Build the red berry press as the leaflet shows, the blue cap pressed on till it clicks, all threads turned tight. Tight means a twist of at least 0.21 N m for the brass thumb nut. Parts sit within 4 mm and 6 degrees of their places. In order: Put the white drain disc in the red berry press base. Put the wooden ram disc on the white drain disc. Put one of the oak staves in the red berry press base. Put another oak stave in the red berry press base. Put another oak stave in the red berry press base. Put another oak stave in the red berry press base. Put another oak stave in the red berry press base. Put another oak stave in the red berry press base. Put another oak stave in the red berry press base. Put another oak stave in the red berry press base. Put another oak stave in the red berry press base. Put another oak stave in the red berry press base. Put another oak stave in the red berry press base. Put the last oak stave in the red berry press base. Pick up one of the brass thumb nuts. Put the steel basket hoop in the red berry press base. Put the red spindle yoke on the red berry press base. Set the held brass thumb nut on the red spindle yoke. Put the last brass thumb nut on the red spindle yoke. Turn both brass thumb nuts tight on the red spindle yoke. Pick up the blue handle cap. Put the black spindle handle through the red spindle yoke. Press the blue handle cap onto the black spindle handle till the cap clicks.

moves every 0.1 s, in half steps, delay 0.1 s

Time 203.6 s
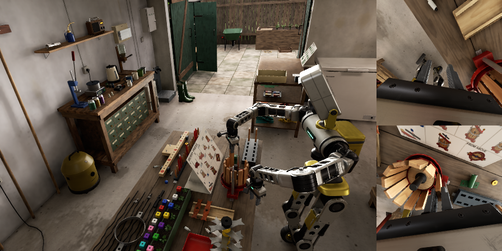C531 R554754569500600500479500598011e609700615 L572771478501600500457500590038e601680423

R499506493500502500500
hold
hold
R501510503
R501522503
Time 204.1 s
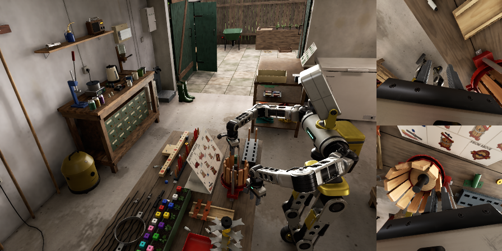C531 R554755568500600500480500598011e608701615 L572771478501600500457500590038e601680423

R500532500
R500532500
R500532500499500502500
R500530500
R500518500
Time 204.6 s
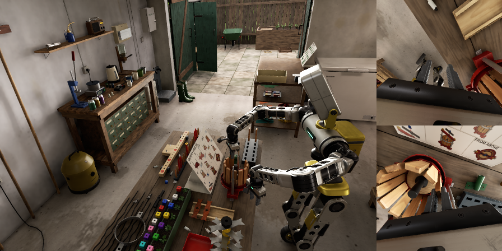C531 R554763568499600500480500598011e609705615 L572771478501600500457500590038e601680423

hold
R500500500
hold
R500500500500500500515
hold
hold
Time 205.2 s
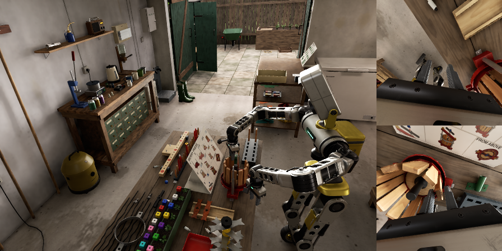C531 R554764568499600500480500598026e609705615 L572771478501600500457500590038e601680423

hold
R500494500
R499468502
R500440509500498500503
R507428534500490500500e511462525
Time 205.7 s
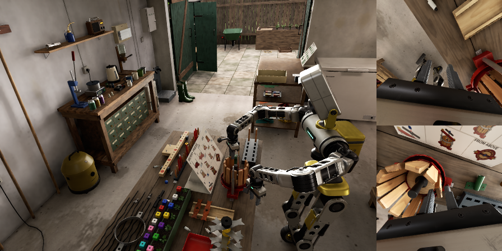C531 R554760568499600500480500598026e609704615 L572771478501600500457500590038e601680423

R514434563501482498500e529460543
R517450586500478500500
R521466597500474500500
R527478602501472498500
R532488600501470498500
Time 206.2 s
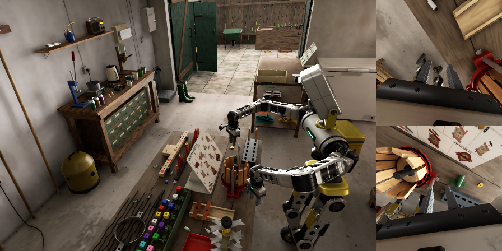C531 R559745591500600500460500592029e620696629 L572771478501600500457500590038e601680423

R542498597500470500500
R548506594500472500500
R553514592500472500500
R557518589502472501500
R560520588502472501500
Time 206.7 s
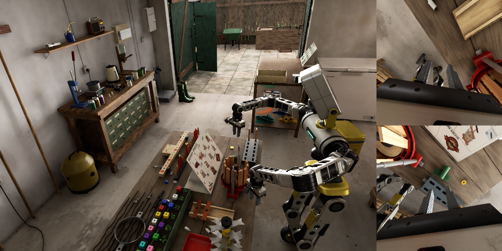C531 R573747616499600500437500578029e640695641 L572771478501600500457500590038e601680423

R558520587500472500500
R558520587501472498500
R558520587501472498500
R558520587500472500500
R560520588500472500500
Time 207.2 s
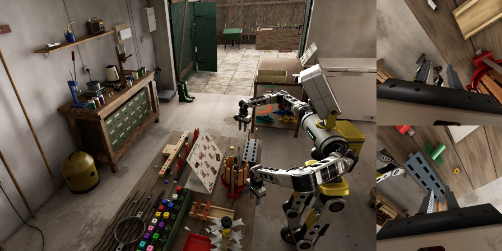C531 R587752637500600500421500561029e656693646 L572771478501600500457500590038e601680423

R560520588500472500500
R558520587500472500500
R555524583502474501500
R551530577502476501500
R539544559501480498500
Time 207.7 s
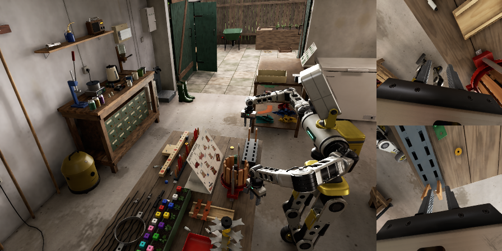C531 R604759662499600500407499538029e672688647 L572771478501600500457500590038e601680423

R525556537501488498500
R511560516500494500500
R503554503
R500534500
R498512499502500501500
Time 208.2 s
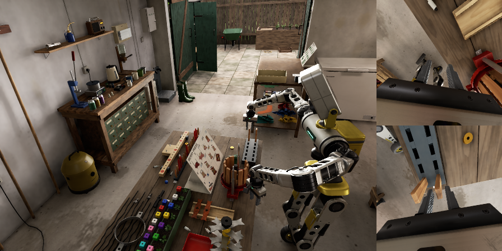C531 R607772667500600500405500532029e670690647 L572771478501600500457500590038e601680423

R500500500
hold
R500498500500500500471
R500500500
hold
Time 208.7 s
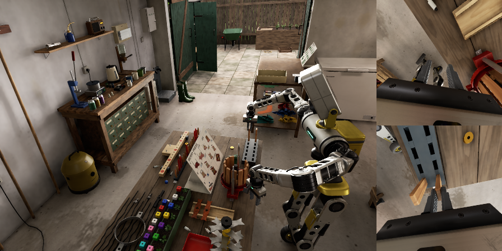C531 R607772666500600500405500532011e670690647 L572771478501600500457500590038e601680423

hold
R500494500
R500468500
R499442497
R496430479500494500500
R492436455500488500500e520496500
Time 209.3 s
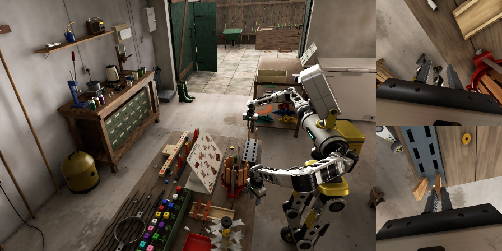C531 R607764666500600500405500531011e674688647 L572771478501600500457500590038e601680423

R487460426500480500500e511502500
R485482406500474500500e499502502
R484494397498472499500e490502502
R483496396498472499500e482506501
R481494395500472500500
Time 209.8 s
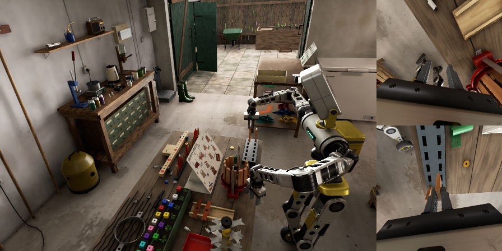C531 R604756646500600500401500513011e674688647 L572770478501600500457500590038e601680423

R478492396500470500500
R477494398498470499500
R475496399498472499500
R472496400500472500500
R468494400500472500500
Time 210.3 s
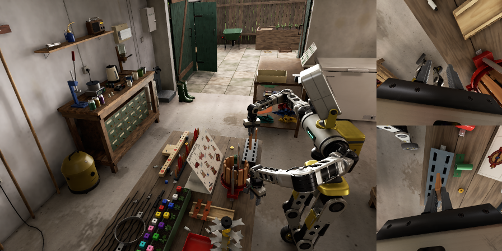C531 R598755619500600500401500487011e663691647 L572771478501600500457500590038e601680423

R463492401499472502500e418516483
R461494402499472502500e412510476
R457494404500472500500e407514468
R456494406500472500500
R454494407498472499500
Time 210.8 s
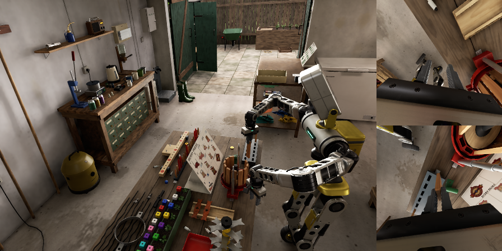C531 R588753593500600500408500461011e640696641 L572771478501600500457500590038e601680423

R451494408500470500500
R452494406500472500500
R454496412499474502500
R465506432499480502500
R479516458499486502500
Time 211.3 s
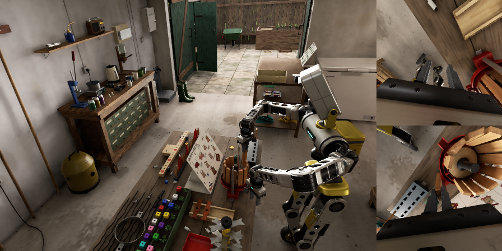C531 R575752568500600500421500439011e617700626 L572771478501600500457500590038e601680423

R491514481
R496506494500498500500
hold
hold
R499510502498500499500
